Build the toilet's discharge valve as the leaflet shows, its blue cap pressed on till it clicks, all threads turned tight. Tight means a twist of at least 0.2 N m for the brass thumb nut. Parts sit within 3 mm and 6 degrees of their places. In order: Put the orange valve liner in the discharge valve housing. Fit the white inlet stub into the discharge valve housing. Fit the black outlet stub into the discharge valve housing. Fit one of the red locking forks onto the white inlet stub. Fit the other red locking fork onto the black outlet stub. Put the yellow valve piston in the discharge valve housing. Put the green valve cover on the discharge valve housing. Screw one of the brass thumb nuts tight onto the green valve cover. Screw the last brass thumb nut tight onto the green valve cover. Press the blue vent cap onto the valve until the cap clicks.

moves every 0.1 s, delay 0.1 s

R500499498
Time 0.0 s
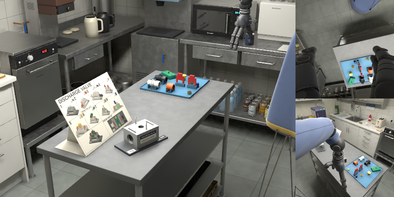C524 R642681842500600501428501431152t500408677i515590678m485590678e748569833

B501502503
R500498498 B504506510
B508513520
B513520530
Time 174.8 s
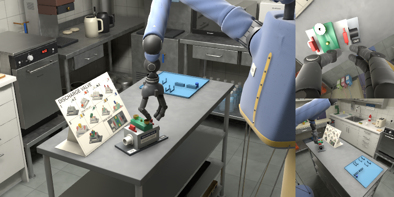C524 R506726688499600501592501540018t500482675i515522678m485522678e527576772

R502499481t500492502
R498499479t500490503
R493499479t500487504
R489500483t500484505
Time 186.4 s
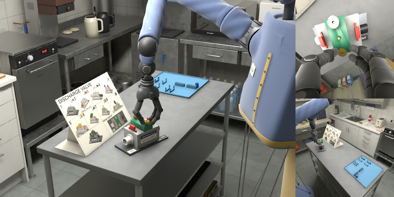C524 R499727682499600500591501541029t500471678i515523678m485523678e523576767

R507499516t500514496
R510499516500499500500t500515496
R512499511t500516495
R512498505
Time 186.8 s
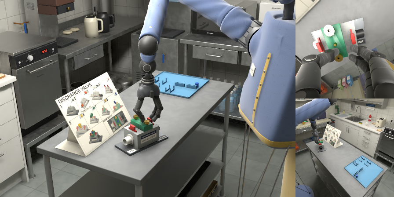C524 R501727689498600500591501541021t500479676i515523678m485523678e528577774

R511498500t500501500
R510499496t500493502
R509500491t500491503e497504499
R507499487e494504495
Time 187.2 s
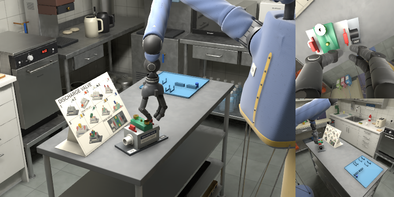C524 R506727689498600500591501541018t500482675i515523678m485523678e527577773

R505499484t500494502
R502499481t500493502
R498500480t500490503
R493500480t500488504
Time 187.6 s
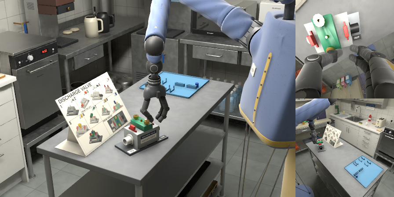C524 R507727683498600500591501541015t500485673i515523678m485523678e523576767

R490500484t500484505
R488500490t500482506
R488500498t500483505
R492500504t500492502
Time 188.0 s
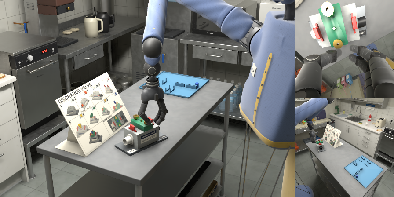C524 R503727678498600500591501541028t500472678i515523678m485523678e520575763

R495498509t500504499
R497497512t500508498
R495498507
R491499500t500508498
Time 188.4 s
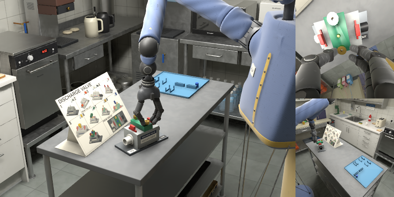C524 R500727682499600500591501541031t500469678i515523678m485523678e522575766

R491499496t500509497
Rt500507498
Rt500501500
hold
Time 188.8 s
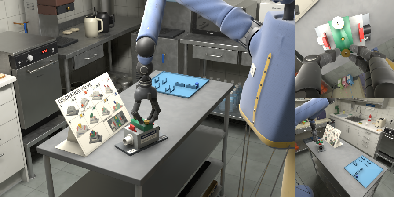C524 R497727681499600500591501541022t500478676i515523678m485523678e521575765

Rt500498501
hold
Rt500499500
R501499498
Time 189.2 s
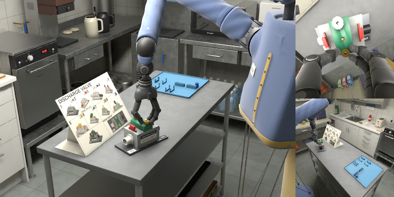C524 R497727681499600500591501541023t500477677i515523678m485523678e521575765

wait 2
Rt500501500m500499500
Rt500505500i500496500m500495500
hold
Rt500505500m500495500
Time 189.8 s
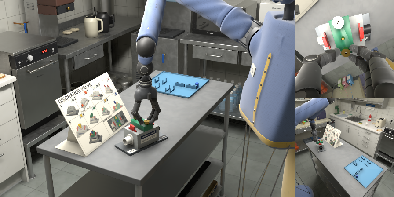C524 R497727681499600500591501541020t500479677i515521678m485521678e521575764

Rt500501500i500500501m500499500
Rt500513495i500491497m500490496
Rt500524489i500482493m500480492
Rt500531483i500476489m500474488
hold
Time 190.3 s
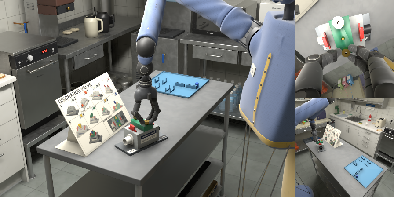C524 R497727681499600500591501541014t500482676i515518677m485519678e521575764

R502498499500507500500t500525488i500482493m500478491e500506505
R503498499500518499500t500521491i500485495m500481493
R503498500500525499500t500523490i500484494m500480493
R503498500501527500500t500526488i500482493m500478491
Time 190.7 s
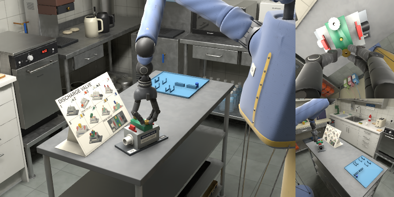C524 R497727681500600500598500520013t500482676i515516677m485519678e521576765

R503498499501527500500t500528486i500481492m500475490e500507505
R503498498500528500500t500530484i500481491m500474488
R502497499500528501500m500475489
R502497499500527501500
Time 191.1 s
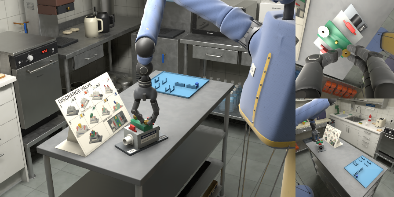C524 R497727682499600501598501481011t500483676i515515677m485518678e521578766

R502497498500523500500
R502497498500516500500
R502497498500511500500
R502497498500510500500e501506506
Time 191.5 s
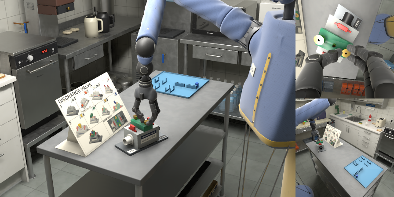C524 R497727682499600501591501458011t500483676i515514676m485518678e521578766

R501499499500498500500
hold
hold
hold
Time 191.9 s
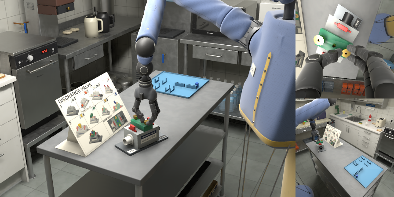C524 R497727682499600501591501459011t500483676i515515676m485518678e521579767

hold
R502498499t500521490i500487495m500482493
R502497499t500506498i500496499m500494499
Rt500499500i500501500m500501500
Rt500498500i500502500m500502500
Rt500498499i500503499m500503499
R501498499t500499499
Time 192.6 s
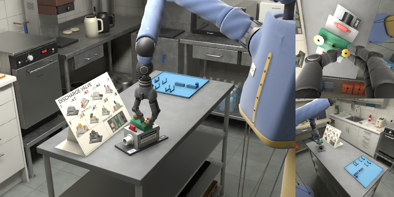C524 R497727682499600501591501459016t500480676i515517677m485520678e521579767

hold
Ri500501500
R501492499
R501481499
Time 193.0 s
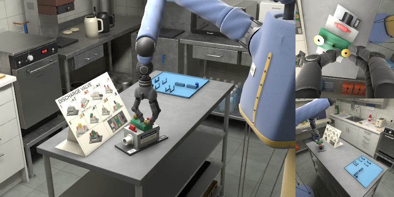C524 R497726682499600501591501459019t500479675i515519676m485522678e522578767

R506480509
R513490527t500498501i500502501
R519500543500499500500i500503501
R521504549t500498501i500503502
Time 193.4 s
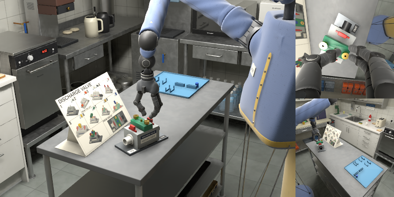C524 R502721692499600501591501459021t500478676i515520677m485522678e532577779

R522505550500499500500i500502501e542521550
R522504548501499500500t500499501e544525549
R521504548t500499500
R521504548501499500500
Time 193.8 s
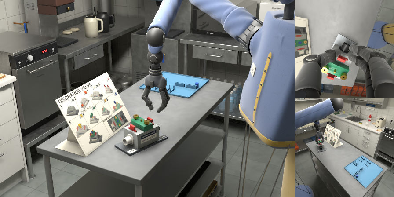C524 R511724714499600500592501460023t500477677i515522678m485522678e553587800

R520504546501498500500
R519504542
R517503538i500501500e549544533
R512502527
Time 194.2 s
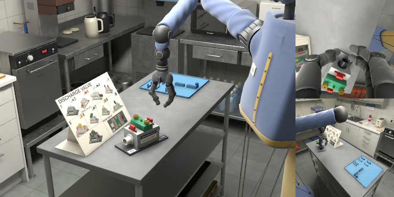C524 R520726733499600500593501462023t500476676i515522678m485522678e576604817

R507501513
R503499505
R502499503
R503499504501499500500
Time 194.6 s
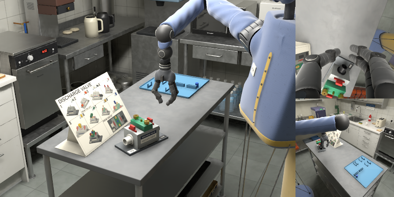C524 R522727737499600501593501462023t500476676i515523678m485522678e582609819

R503499505
R504499506
R504499505
R503499504
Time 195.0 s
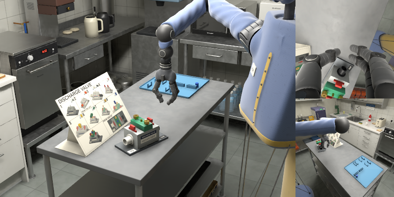C524 R523727740499600501593501463023t500476676i515523678m485522678e586613821

R503499504
R503499504
R503499504
R503500504
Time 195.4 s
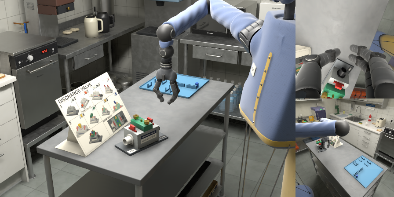C524 R524727742499600501593501463023t500476676i515523678m485522678e589618823

R504500505
R503499505e511516504
R503499505e511511503
R503499505e510508502
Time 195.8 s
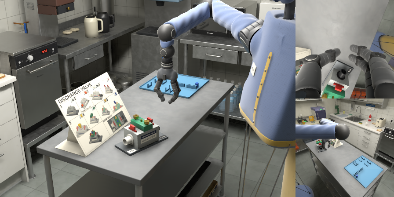C524 R525727745500600501593501463023t500476676i515523678m485522678e592622824

R503499504e510512502
R503499502e509511502
R502500501e507509502
R502498502e506504501
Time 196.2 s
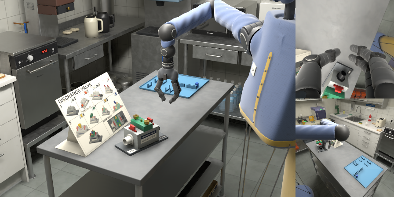C524 R526728747499600501593501463023t500476676i515523678m485522678e595623825

R502498502500499500500e506502501
R501499501e505499501
R502500502e505495500
R502499503e504489499
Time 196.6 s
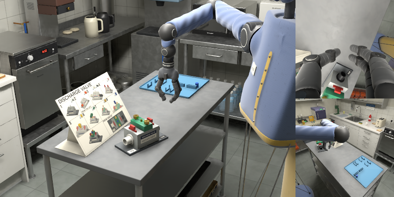C524 R527728748500600501593501464023t500476676i515523678m485522678e597624825

R503499502e504484499
R503499502e504482499
R502498502
R503499503
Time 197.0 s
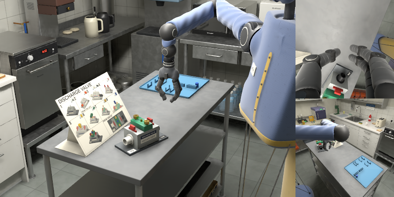C524 R527728750500600501593501464024t500476676i515523678m485522678e599620825

R503499503
R503499503
R502499503
R502499502e504489499
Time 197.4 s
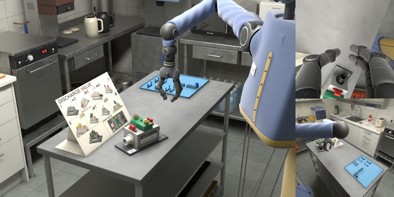C524 R528728752500600501593501463024t500476676i515523678m485522678e600613825

R502499502e506491500
R503499503e504489498
R503498503e505488499
R503498502e505488499
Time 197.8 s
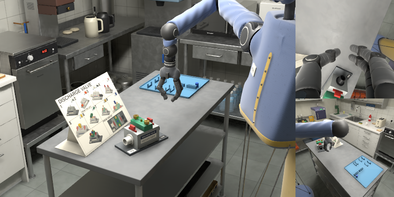C524 R529728754500600501593501464024t500476676i515523678m485522678e602611825

R503499502e505489499
R503500503e504487498
R502499503e503486498
R502499502
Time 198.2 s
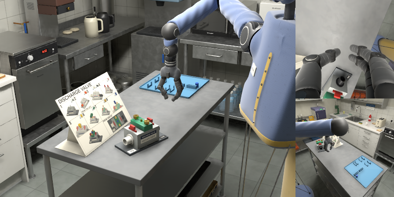C524 R530729756500600501593501463024t500476676i515523678m485522678e603607824

R503499502
R504499506500499500500
R510500520
R516502534
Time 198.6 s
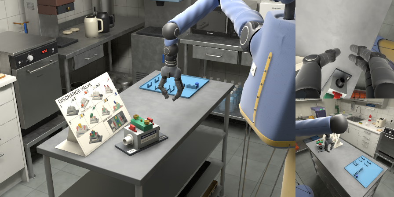C524 R532729760500600501593500464024t500476676i515523678m485522678e606599823

R520503544500499500500
R521504548
R521504551500499501500
R521504551500499501500
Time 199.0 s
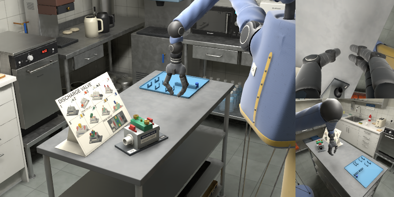C524 R541732781500600501594500466024t500476676i515523678m485522678e617578818

R521504549
R522504549500499500500
R522504550
R522504550501499500500
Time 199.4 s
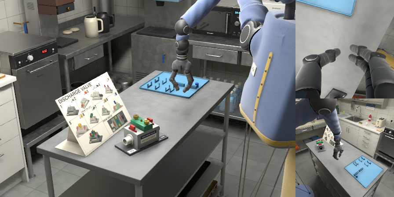C524 R551734802500600501594500467024t500476676i515523678m485522678e626568814

R522504550501498500500
R521504549
R521504549
R522505549501499500500
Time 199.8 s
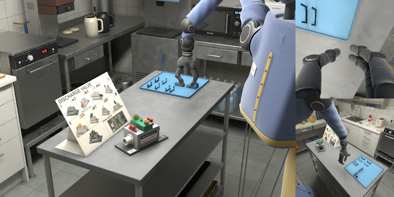C524 R560736824500600501595500469024t500476676i515523678m485522678e630565812

R522505550e505505502
R521504550501499500500
R521504550501499501500
R522504549
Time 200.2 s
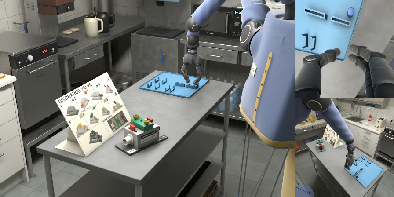C524 R570739846500600501595500470024t500476676i515523678m485522678e632565812

R521506547501499500500
R520507545501498500500
R514511533
R508515517
